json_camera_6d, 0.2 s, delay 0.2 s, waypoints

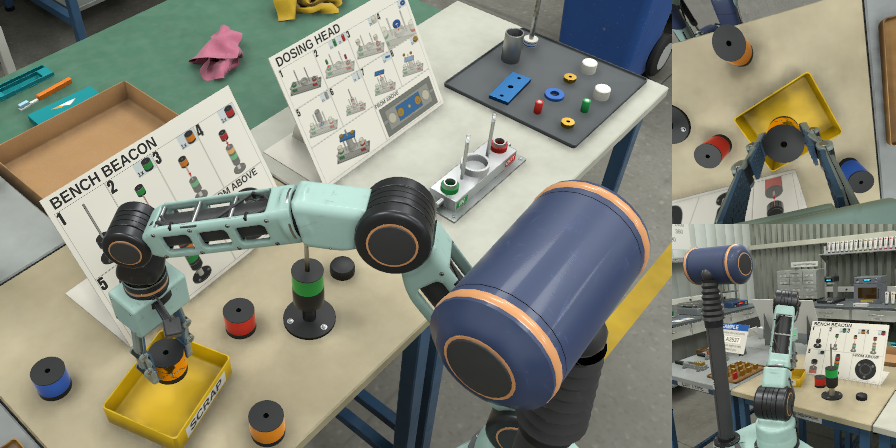R -268 212 1203, 0 71 71, -66 53 -53, 55. Base. Camera 1100, 0 -71 -71
{"arm": {"position": [-0.268, 0.212, 1.203], "rotation": [0.751, 0.467, -0.466, -0.660, 0.533, -0.529], "gripper": 0.055}, "base": [0.000, 0.000, 0.000]}

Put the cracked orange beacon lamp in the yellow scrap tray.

{"arm": {"position": [-0.267, 0.217, 1.207], "rotation": [0.752, 0.469, -0.464, -0.660, 0.536, -0.527], "gripper": 0.044}, "base": [0.000, 0.000, 0.000]}
